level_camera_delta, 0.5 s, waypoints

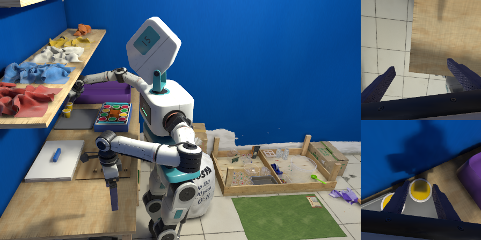R -784 875 1830, -53 80 28, 47 0 88, 55. L -237 794 822, 0 100 0, -37 0 93, 128. Base. Camera 956, 2 47 88, 100 -5 0

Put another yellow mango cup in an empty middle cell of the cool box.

R541437486500480500498 L500500500 B500500500
